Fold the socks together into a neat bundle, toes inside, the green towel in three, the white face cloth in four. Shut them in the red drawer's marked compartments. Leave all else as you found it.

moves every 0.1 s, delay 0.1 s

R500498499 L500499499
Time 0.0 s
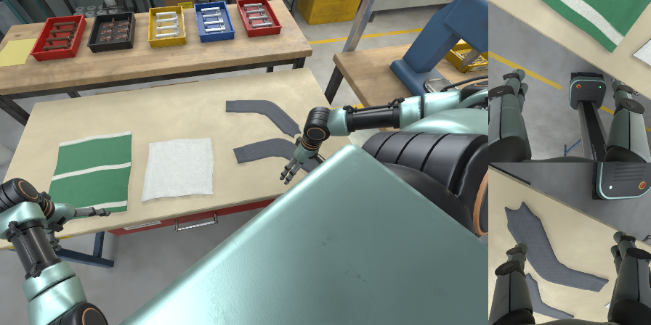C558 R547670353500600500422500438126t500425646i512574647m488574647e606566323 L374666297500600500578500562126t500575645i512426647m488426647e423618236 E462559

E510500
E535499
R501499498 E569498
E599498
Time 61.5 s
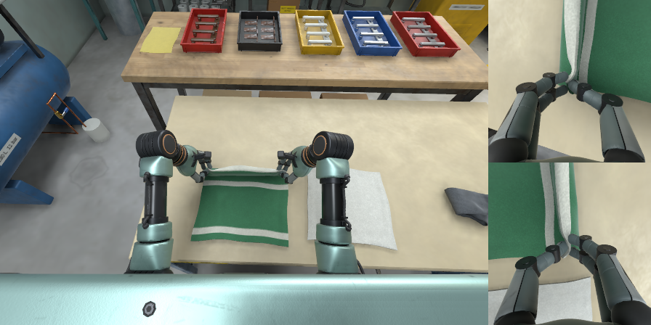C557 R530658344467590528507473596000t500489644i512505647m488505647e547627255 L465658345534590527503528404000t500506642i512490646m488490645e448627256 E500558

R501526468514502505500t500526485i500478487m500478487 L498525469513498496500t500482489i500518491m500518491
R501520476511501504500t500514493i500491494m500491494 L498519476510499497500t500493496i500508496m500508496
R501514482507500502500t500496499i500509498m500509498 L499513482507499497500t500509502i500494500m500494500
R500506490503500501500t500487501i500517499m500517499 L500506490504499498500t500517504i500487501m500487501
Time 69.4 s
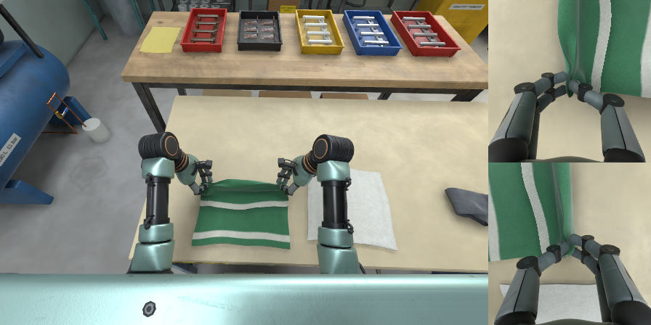C557 R529657333464593510508492599000t500490645i512507646m488507647e547627254 L466659334534594507496509401001t500507641i512489645m488490645e449627255 E500558

R497473457509501507500 L496475462511499497500
R497488455510501508500 L495489459513498496500
R498507456511502507500 L495507460513498497500t500481489i500521490m500518491
R498522459512502506500 L496520464513498498500t500483491i500519491m500517492
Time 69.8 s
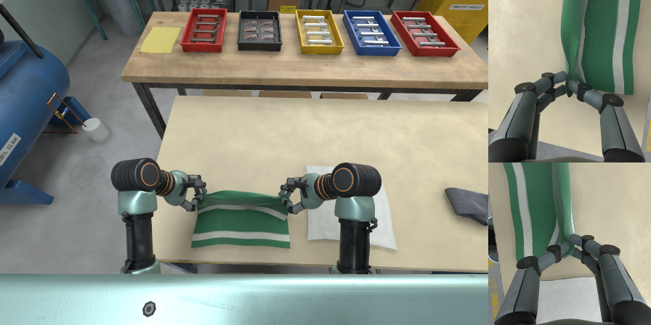C557 R528648316455586523511480597000t500490645i512507646m488507647e549628233 L464651319538590523499526403001t500507641i512488646m488489645e448628235 E500558

R497532462512502505500t500527484 L496528466514497498500t500486493i500517492m500515494
R498533464513502505500 L496530467514497498500t500488495i500515494m500513495
R498530468512502505500 L496527470514497499500t500486493i500517492m500515493
R499526472510502504500i500479489 L497523475512498499500t500484492i500518492m500516493
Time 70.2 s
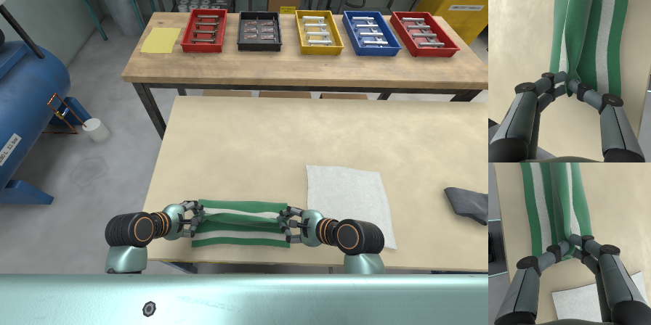C557 R527660302450577539516464592000t500491644i512507646m488507647e554618203 L462662306538583541503544410001t500507642i512488647m488489646e444620206 E500558

R500518481507502503500t500518490i500487493m500486492 L498515482509498499500t500492495i500512494m500510495
R500510488504502501500t500500498i500503499m500503498 L498509489505499499500t500506501i500499498m500497499
R499504493502501501500t500487501i500514501m500514500 L499504493t500516503i500490500m500489501
R499502495t500484501i500515500m500516500 L499501495501500499500t500517504i500488501m500487502
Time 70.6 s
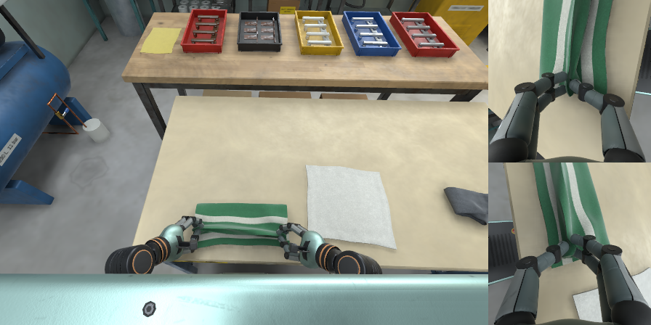C557 R526667295449572547520457588004t500489644i512511646m488510646e556609191 L462667300538577551505553415005t500510642i512488645m488488645e441610192 E500558

R500500495t500485501i500514500m500515500 L500499496501500499500m500490501
R500499495501500500500t500494501i500506500m500506500 L500499495501500499500t500505501
R500497492501500501500t500499500i500501500 L499498492501500499500m500499500
R499494488501500502500t500502500m500499500 L499495487502500498500
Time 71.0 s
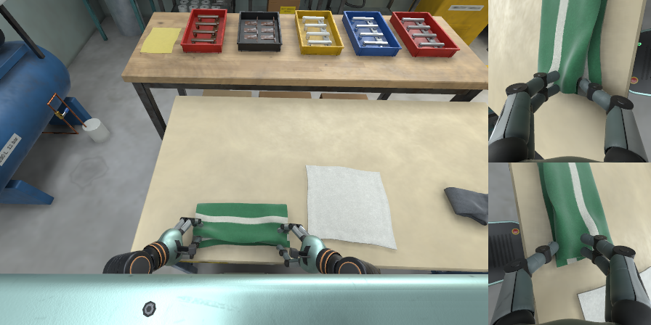C557 R526667292448571548520456587033t500474646i512524646m488524646e556607188 L461667297539576552506554416030t500524646i512477647m488477646e439608190 E500558

R498488482502500502500 L498488482503501496500
R498482482503500502500t500495500i500505500m500505500 L498482481503501494500t500504500i500496500m500496500
R499479502500499501500t500492500i500508500m500507500 L500479502500501495500t500508500i500492500m500492500
R499480529497498499500 L503481528496501497500
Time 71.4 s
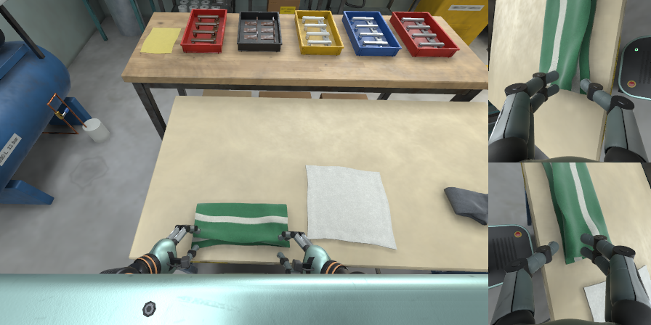C557 R526661286446568549521454586036t500473645i512526646m488526646e557600182 L461662291544572554508556418034t500526646i512475647m488475647e431601183 E500558

R500487551492497497500i500504500m500504500 L505488548491501502500
R501495559488497495500 L506495556487500507500
R501499561487497493500 L506498557485500508500
R501499560488497493500 L507497557485501506500
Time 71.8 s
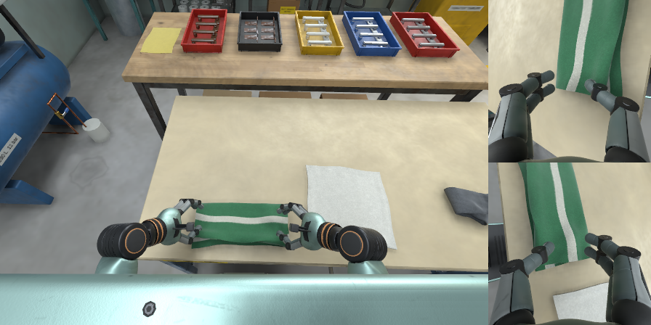C557 R526657305448576539516464592046t500468645i512531646m488531646e555616199 L463658309541580544506546411046t500532646i512469647m488469647e437617200 E500558

R499497563489497493500 L506497559485501505500
R499497566489497492500 L506497562486501504500
R499497569489497492500 L506497564487501504500
R499496571490497492500 L507497567487501504500
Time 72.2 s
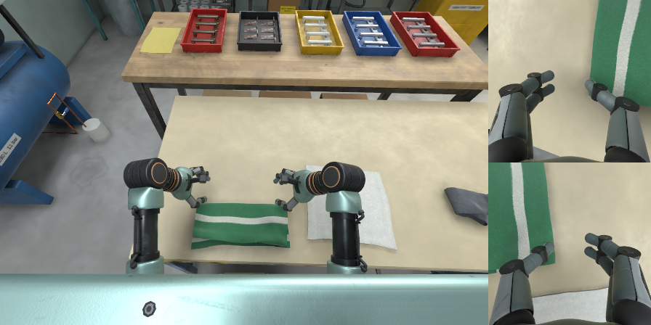C557 R525657332455586523508478597046t500468645i512531646m488531646e549628236 L465657334536590525502526404046t500532646i512469647m488469647e448628238 E500558

R500497568491497491500 L507497565489500505500
R500496565492498490500 L507496562491500506500
R499496561493498490500 L506496556492500506500
R499496554494498492500 L505497550493499506500
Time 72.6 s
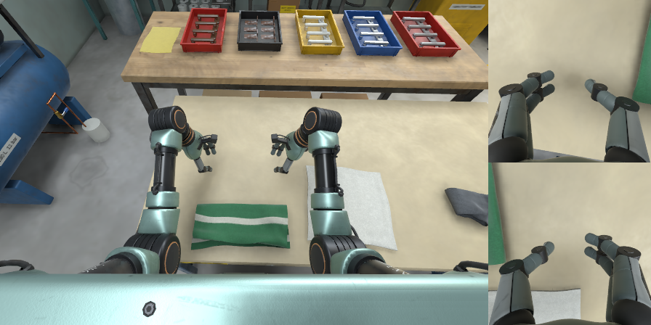C557 R525657358466594509503492600046t500468645i512531646m488531646e547622272 L468657359530595509500510400046t500532646i512469647m488469647e449622272 E500558

R499497548495499493500 L504498545494499506500
R500498540496499494500 L504498538495500505500
R500498531497499496500 L504498529496500503500
R500498518 L502498516
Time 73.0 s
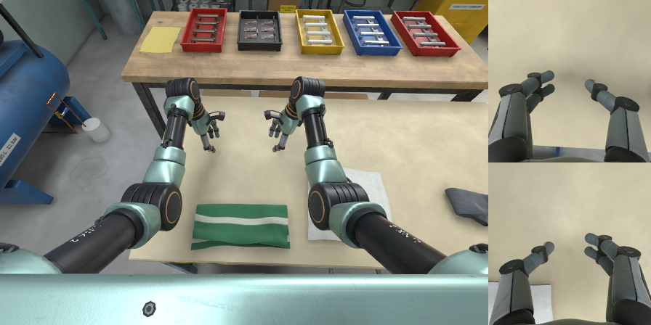C557 R525656377475597500500500600046t500468645i512531646m488531646e546607295 L469656377523597500500500400046t500532646i512469647m488469647e450608295 E500558

hold
R500499498500500500500
L500498498
L500499499
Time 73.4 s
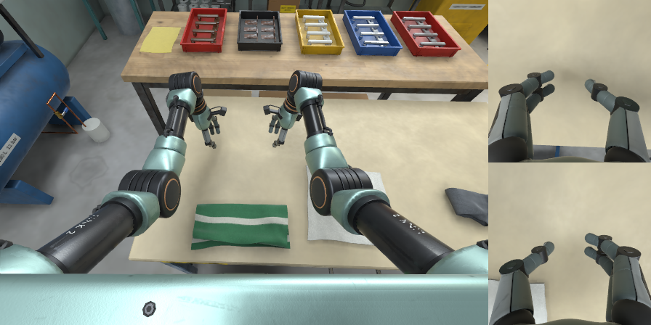C557 R525656381476597499499501600046t500468645i512531646m488531646e546602301 L470656380522598500500499400046t500532646i512469647m488469647e450603300 E500558

L500500500500500501500
B499495499
B496485496
B492473493
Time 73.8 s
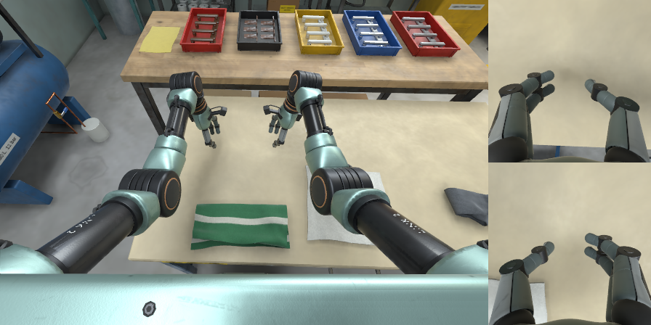C557 R526656381476597499499501600046t500468645i512531646m488531646e547602301 L470657380521598499500499400046t500532646i512469647m488469647e450602300 E500558

B489462490
B486451487
B484443485
B483438484
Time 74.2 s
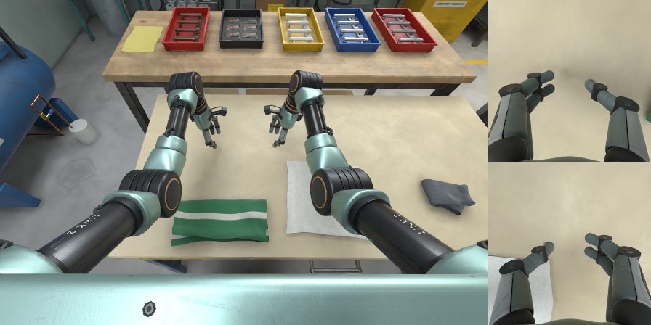C557 R526656380476597499499501600046t500468645i512531646m488531646e544602302 L470656379521598499500499400046t500532646i512469647m488469647e448602300 E500558

B482435483
B481433482
B481435483
B482439484
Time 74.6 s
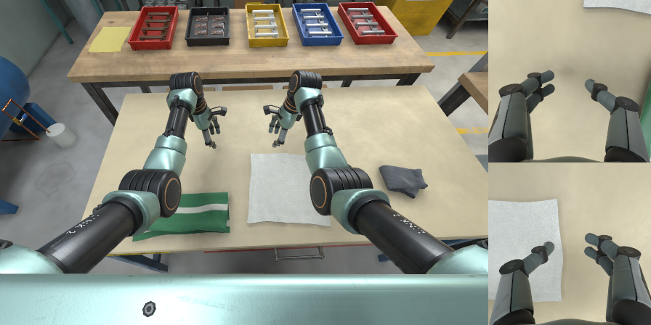C557 R525656380476597499499501600046t500468645i512531646m488531646e542602302 L469656380521598499500499400046t500532646i512469647m488469647e446602301 E500558

B483443485
B486451486
B490461489
B492471492
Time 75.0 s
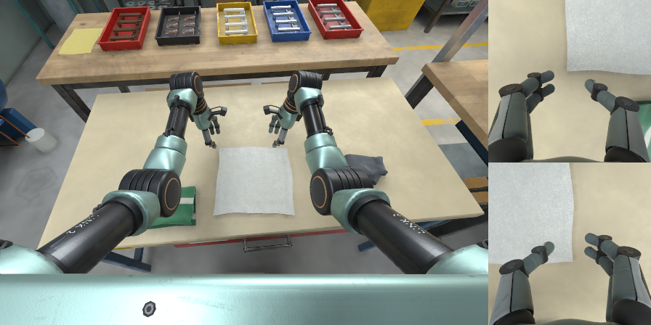C557 R524656381475597499499501600046t500468645i512531646m488531646e542602303 L469656380521598500500500400046t500532646i512469647m488469647e446602301 E500558

L496500500500500499500 B495483496
L497499499
hold
hold
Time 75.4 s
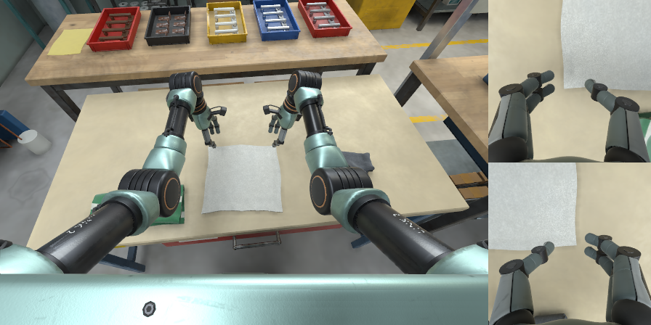C557 R524656381475597499499501600046t500468645i512531646m488531646e545602302 L469656380521598500500500400046t500532646i512469647m488469647e449602301 E500558

hold
hold
hold
hold
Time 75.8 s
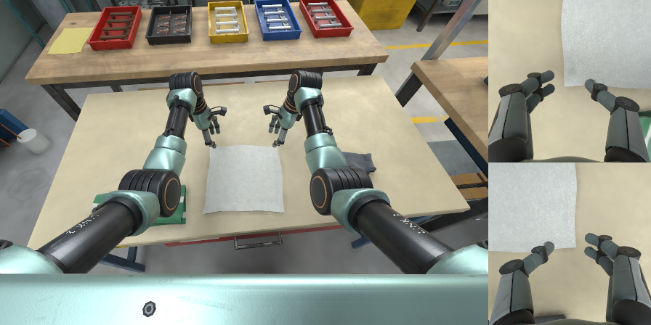C557 R525656381476597499499501600046t500468645i512531646m488531646e546602301 L470656380521598500500499400046t500532646i512469647m488469647e450602300 E500558

hold
hold
hold
L500499499
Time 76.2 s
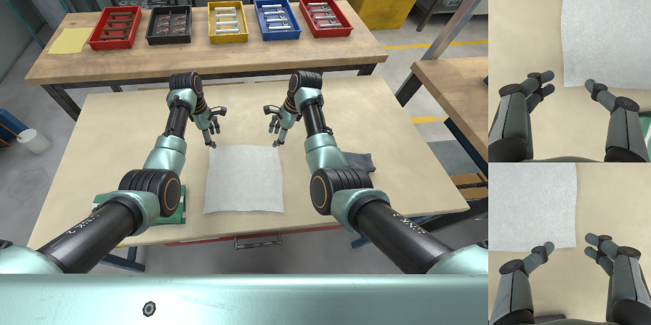C557 R525656381476597499499501600046t500468645i512531646m488531646e547602301 L470656380521598500500499400046t500532646i512469647m488469647e450602300 E500558

R500508498501500498500 L500508498500500502500
R499519498501500495500 L499519498501500505500
R498527498501500493500 L498527498501500506500
R498529499502500493500 L498529499501500507500
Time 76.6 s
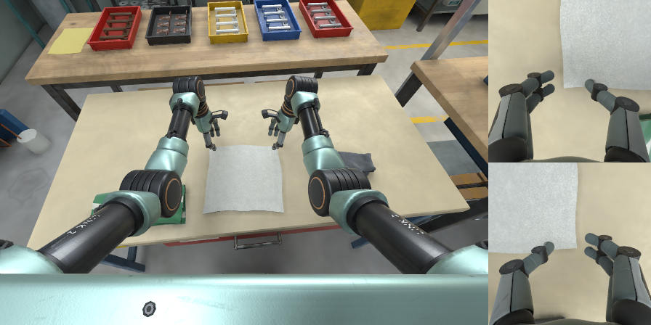C557 R525661381480598500499500600046t500468645i512531646m488531646e545602301 L469662380517599500500500400046t500532646i512469647m488469647e450602300 E500558

R498524499502500494500 L498523499501500506500
R498517499502501496500 L499515499501500504500
R499509499 L499508499501500503500
R500506498500500499500 L499505499501500501500
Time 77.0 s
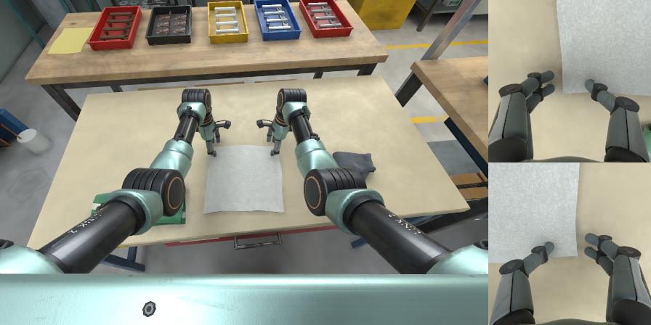C557 R524671381487599502500498600046t500468645i512531646m488531646e543601301 L468671380510599501500501400046t500532646i512469647m488469647e452602300 E500558

R500503499 L500503499
R500503499 L500504499
hold
R500503499t500502500i500498500m500498500 L500503499t500497500i500503500m500503500
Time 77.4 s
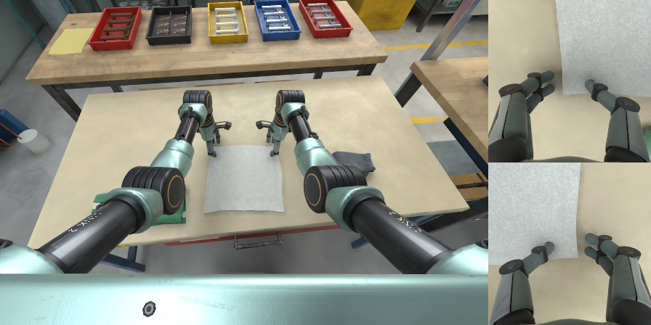C557 R524672382488599502500498600046t500468645i512531646m488531646e543600303 L468672381510600501500501400047t500533645i512469647m488469647e452601302 E500558

R500503498t500504500i500497500m500497500 L500503497t500495499i500504499m500504499
R500503496t500513497i500490498m500490498 L500503496t500487497i500510498m500510498
R500503494t500521494i500484496m500484496 L500503495t500479494i500516496m500516496
R500503494t500526491i500480494m500479494 L500502495t500475491i500519494m500519494
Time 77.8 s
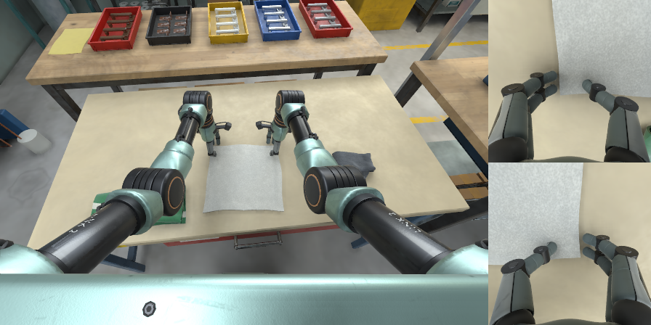C557 R524672381488599501500499600033t500476644i512525645m488525645e543600303 L468672380510600501500501400032t500525643i512476646m488475645e452601301 E500558

R500502495t500523491i500481494m500480494 L500501495t500477491i500520494m500520494
R500500495t500514495i500486496 L500500495t500484494i500515495m500515495
R501500494t500507499i500492499m500492499 L500501494t500489497i500511497m500514496
R501501494t500508498i500491499m500492499 L499501494t500491498i500511497m500511497
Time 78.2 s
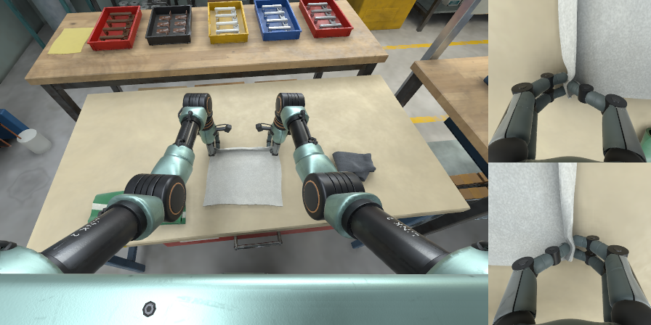C557 R524673379488599502500498600002t500492639i512511642m488511642e542603299 L469673378510600501500501400000t500506638i512489642m488489643e452604298 E500558

R500502494t500513495i500487496m500488497 L499503494t500491497m500512496
R500503493500500500500t500514493i500486495m500487495 L500504494t500489495i500513495m500514495
R500504493t500517491i500484493m500485494 L500504493t500486494i500516494m500517494
R500504492m500484494 L500504492t500486493i500517493
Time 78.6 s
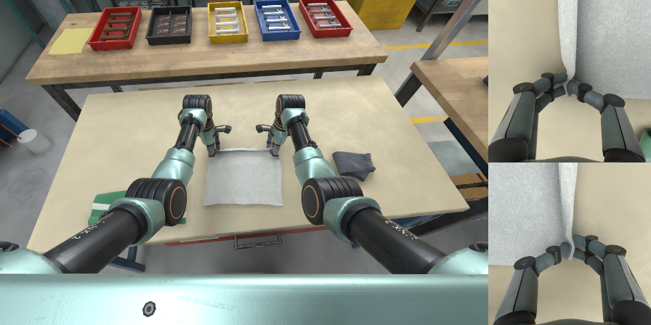C557 R524673378488599503500497600001t500492641i512511644m488510643e542605298 L469672377510600503500502400000t500506639i512489644m488489644e453605297 E500558

R500504492t500517491i500484493 L500504491t500485493m500517493
R500504491i500483493 L500505491t500484492i500518492m500518492
Rm500484493 L500505492
Rt500518490 L499504494m500519492
